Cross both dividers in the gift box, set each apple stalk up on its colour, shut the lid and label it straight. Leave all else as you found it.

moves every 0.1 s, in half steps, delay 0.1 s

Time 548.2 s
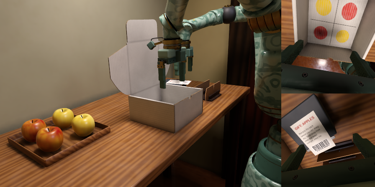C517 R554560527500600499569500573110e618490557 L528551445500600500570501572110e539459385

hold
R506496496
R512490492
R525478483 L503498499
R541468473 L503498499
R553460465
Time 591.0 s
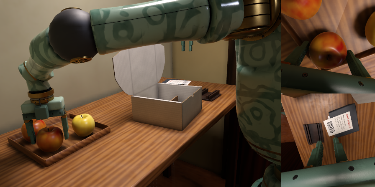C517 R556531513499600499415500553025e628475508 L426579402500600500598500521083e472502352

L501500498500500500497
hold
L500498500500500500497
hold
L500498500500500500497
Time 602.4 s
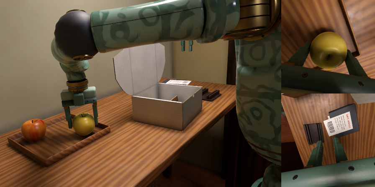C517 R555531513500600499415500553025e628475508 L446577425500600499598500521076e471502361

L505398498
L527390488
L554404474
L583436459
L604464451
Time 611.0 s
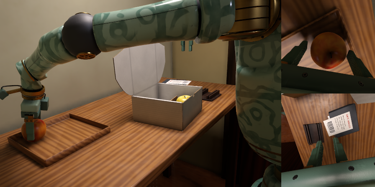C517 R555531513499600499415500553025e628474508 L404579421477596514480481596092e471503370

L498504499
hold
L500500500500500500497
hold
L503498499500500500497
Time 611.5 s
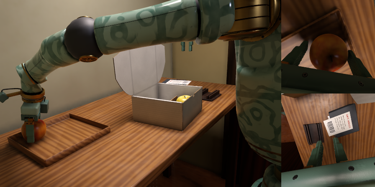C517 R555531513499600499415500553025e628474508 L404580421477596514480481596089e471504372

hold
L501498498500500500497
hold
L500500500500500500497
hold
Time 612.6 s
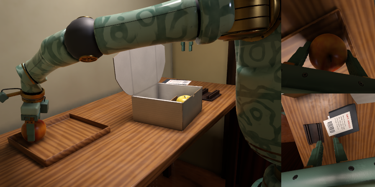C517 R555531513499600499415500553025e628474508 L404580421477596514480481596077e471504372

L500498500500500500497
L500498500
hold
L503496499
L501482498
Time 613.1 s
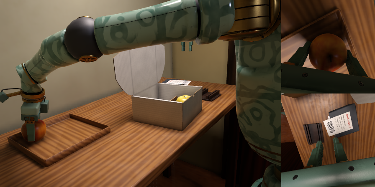C517 R555531513499600499415500553025e628474508 L404580421477596514480481596076e471504372

L500460500
L500426500e497458483
L506398501e497442472
L530392496
L560406490499500497500
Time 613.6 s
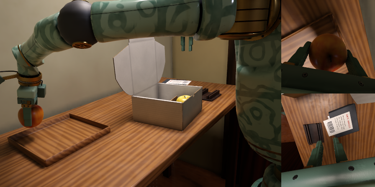C517 R555531513500600499415500553025e628474508 L405564421477596514480481596076e471497368

L591438484497500497500
L614468482498500495500
L626488483496500494500
L629492482496500494500
L629492482496500494500
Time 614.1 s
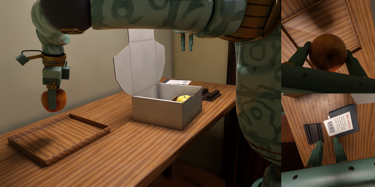C517 R555531513500600499415500553025e628474508 L431553417480597512480484596076e473489348

L627490481496500494500
L627490481496500494500
L629492482497500492500
L628492484497500492500
L629492486
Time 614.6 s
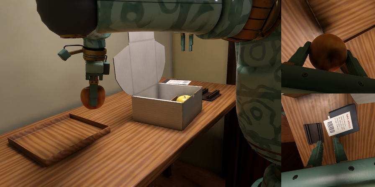C517 R555531513500600499415500553025e628474508 L467551412484598509479487597076e476491335

L628492503496500494500e492482523
Re499498502 L623494523496500494500e482466558
L615494550498500495500
L601498572
L584496595499500497500
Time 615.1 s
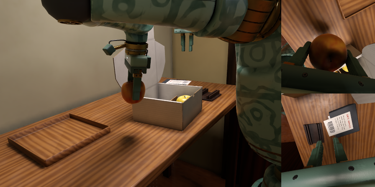C517 R556531513500600500415500553025e628474508 L494550419487599508478490597076e473485346

L573498606
L563498612e520462645
L561500613e535464639
L560500615e548466632
L561500613e555480622
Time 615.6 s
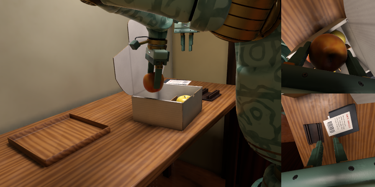C517 R555531513500600500415500553025e628474507 L511550446487599506478491597076e476474384

L558498610
L553498601
L541498578
L528498550
L514498522
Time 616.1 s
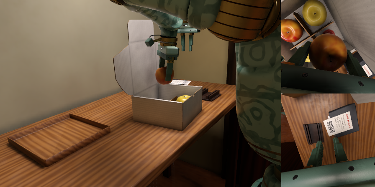C517 R556531514499600499415500553025e628474507 L523550471488599506478491597076e490472410

L506498507
hold
hold
L497514503
L490532507
L487558509501502498500
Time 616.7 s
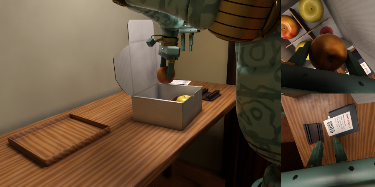C517 R556531513499600499415500553025e628474507 L523551473488599507478491597076e491474413

L484576510
L490588507
L497586501
L501570498
L502548496
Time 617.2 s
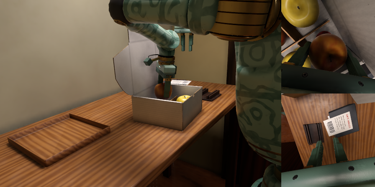C517 R555531514499600499415500553025e628474507 L520571475489599507479491597076e491487416

L502530496
L501522498
L503512499
L502504501500500500506
hold
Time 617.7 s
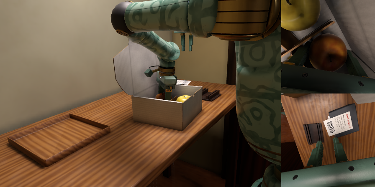C517 R556531513499600499415500553025e628474507 L520580475489599507479491597076e491493418

hold
hold
hold
hold
L501486498
L501470498
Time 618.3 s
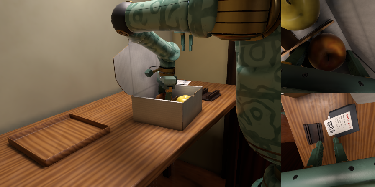C517 R556531513499600499415500553025e628474507 L520580475489599507479491597082e491493418

L500442500
L503418499
L513402491
L528402482
L549426470e525412498
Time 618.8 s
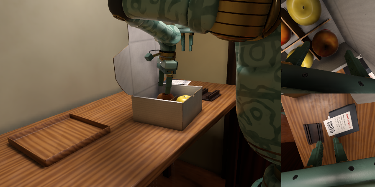C517 R556531513499600499415500553025e628474507 L522561474489599507479490597082e491482415

L564458461e553394509
L553482465e560406512
L535494476e549438509
L517498488
L504500495500500500500
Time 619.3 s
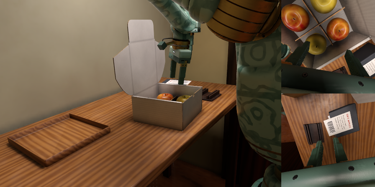C517 R556531513499600499415500553025e628474507 L534553466488599507479490597082e501461416

hold
hold
R501498498 L501498498
R501488498e500500500 L501488498e507486499
R502472496e501494498 L501472498e513466495
R503454497e501482494 L503454499e517452492
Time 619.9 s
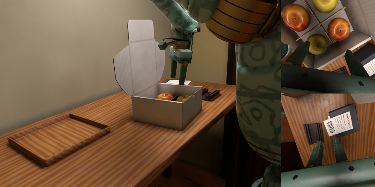C517 R555530513500600499415500553025e628474507 L534553466488599507478490597082e502459416

R503446497e498472490 L503446497e516448490
R501446498e498468490 L501446498e514448489
R500456500e498470490 L498456499e510456492
R500460500e498470490 L500460500e509460495
R500458500e496468489 L501458498e509458495
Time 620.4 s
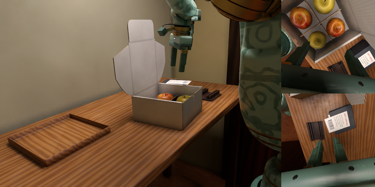C517 R556517513499600499415500553025e628467505 L534540466488599507478490597082e506446413

R501456498e496468489 L500456500e509456495
R501468498e495474491 L500468500e509464500
Re495492496 L500486500
R499500502
hold
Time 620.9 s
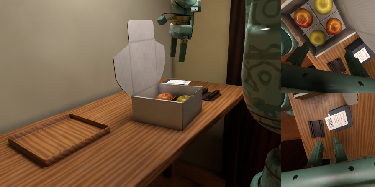C517 R556509513499600500415500553025e627460503 L534531466488599507478490597082e508436413

hold
hold
hold
B498496506
B495488518
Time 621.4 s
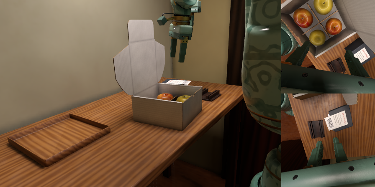C517 R556509513499600500415500553025e627460503 L534532466488599507478490597082e508437413

B492478533
B489470546
B487463556
B485458564
B485456567
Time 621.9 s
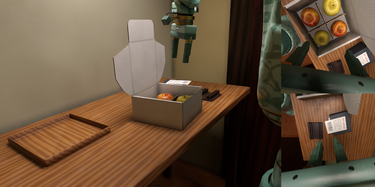C517 R552509509499600500409500542025e624460508 L537532460488599506466490594082e518437403

B485457565
B486460559
B488467550
B491475538
B494485523
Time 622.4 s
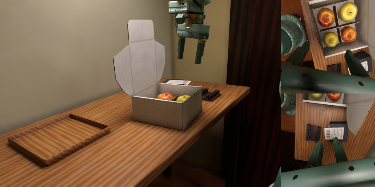C517 R547509501499600499402500521025e617460516 L543531449487599503446490584082e537437390

hold
hold
hold
hold
hold
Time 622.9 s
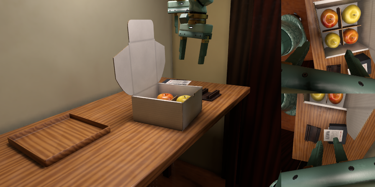C517 R546509499500600499401500517025e616460517 L544532447487599502443490582082e541437388

hold
hold
R492502507495506502517 L491496496500512500460
R483506519485514504500 L481490494500528500500
R469512534474524508500 L467486490499546502500
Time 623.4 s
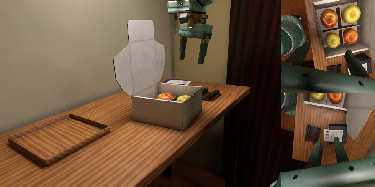C517 R545509500499600498402499519041e616461517 L544531447487599503446490583081e540437387

R455514545464532512500 L458482485497558501500
R449516554461538513500 L452480485497564501500
R449516554461538513500 L450480484497566501500
R459512541468530512500 L452480485498568504500
R475506526481520509500 L455480484499568502500
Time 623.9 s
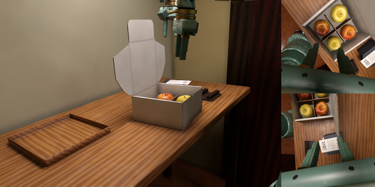C517 R534513511486594470411501546042e613469515 L533527444489599508493491599042e532442375

R488500512491510505500 L453478483497568501500
L454478481497568503500
L453480483497568503500
R500500500 L455480484497568501500
L455480484497568501500
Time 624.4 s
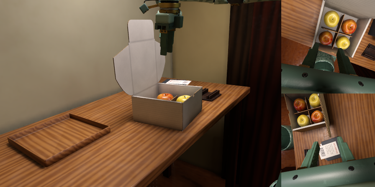C517 R531514515479591463415503553042e611471513 L520521440493599512552494585042e527450364

L455478484499568502500
L453478483499568502500
L453480483497568501500
L453480483497568503500
L455480482498568504500
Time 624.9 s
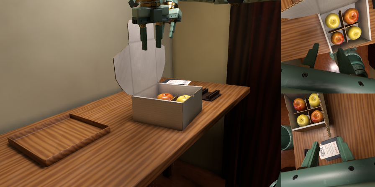C517 R531514515479591463415502553042e610471513 L508516435500599512592495539042e525456359

L454480481499568502500
L453480483497566501500
L449480486497568503500
L445482490498566504500
L433488502499558502500
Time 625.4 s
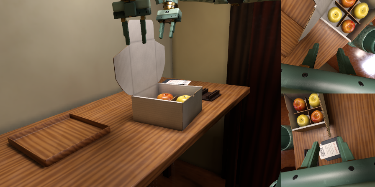C517 R531514515479591463415502553042e610471513 L495511431506599509598496479042e525461362

L425494514499544502500
L435500521498528504500
L457504522498512504500
L478502514
hold
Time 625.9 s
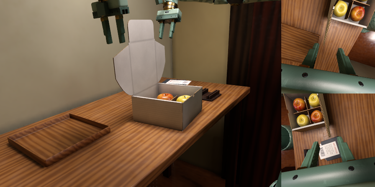C517 R530514515479591463415502553042e610471513 L479510434508600506584497446042e530464386

hold
hold
R498510495 L500512500500500500500
R494524489 L501526503500502500500
R489542482 L503544503
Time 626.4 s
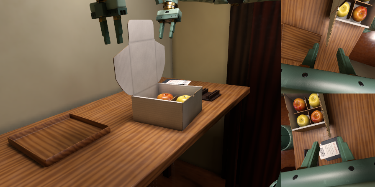C517 R530516514480591463415502553042e610472513 L478512434507600506585497447042e530466386

R488550479 L505552504
R490544482 L504546502
R495530487 L504532500
R499514493 L504516500
hold
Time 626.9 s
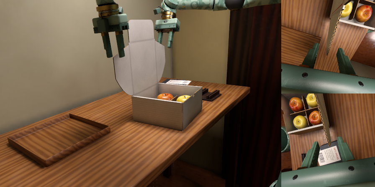C517 R528525510480591463415503553042e609477511 L479522435507600506584497446042e529471384

L500498500
R500498500500500500460 L500498500500500500460
R500498500500500500460 L500498500500500500460
R501498498500500500473 L501498498500500500466
hold
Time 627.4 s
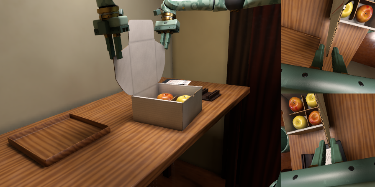C517 R528526510480591463415503553002e608477511 L479523435507600506584497446004e529471384

hold
hold
hold
hold
R505498498500506500500 L505498498500492500500e497490488
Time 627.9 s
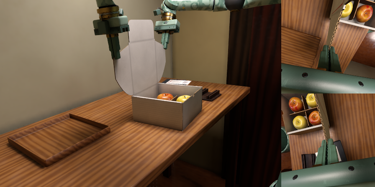C517 R528526510480591463416503553002e608477511 L479523435507600506584497446002e529471384

R510498493502516501500 L511498494499484502500
R517496486502530501500e555494549 L520498489499470502500
R525496478501542503500e566488557 L528496486499458502500
R528496473501548503500 L534498487501450503500
R527496469499552502500 L538498489502448501500
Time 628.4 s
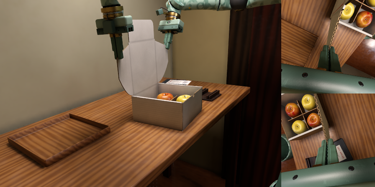C517 R531526508472591469428501569002e618476520 L482523434504600507593498464002e526468374

R525496465499554502500 L541498492502446501500
R521496463499552502500 L539498496502446501500
R517496462499552502500 L539498500502446501500
R514498460499554502500 L539498502502446501500
R510498458499554502500 L539498507502446501500
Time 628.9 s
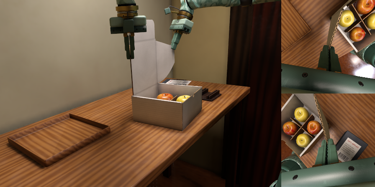C517 R537526498459591489473500596002e628470526 L493523432498600509599501516002e524463362

R506498459499552502500 L537498510502446501500
R504498458499552502500 L536498512502446501500
R501500459500552504500 L535500514504446502500e505472504
R499502458502552505500 L535500516505448502500
R497502459501552507500 L534502518506450505500
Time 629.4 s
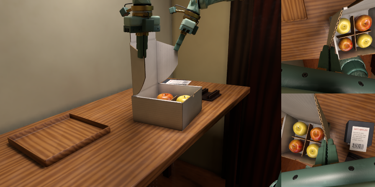C517 R538527489457590508516499599002e622464522 L501524435493599508582501557002e525458362

R499506460501548512500 L533504515510452507500
R504510462502540514500 L534508511513458510500
R512516468507526519500 L533514500513474515500
R521522474510514522500e480500480 L531518490515486520500
R524526480512506523500 L530522483515494520500
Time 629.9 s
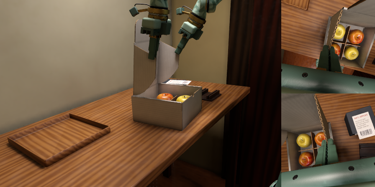C517 R539529479454584529552499585002e611460513 L510526438481597512555501583002e526453362

R525528485512502521500 L528524482515498520500
R524532487514500522500 L525528483515500520500
R522532486512500521500 L524528482511500518500
R521534488511500518500e486548492 L523530484510498518500
R518532490510502518500e492562499 L521528488510498516500
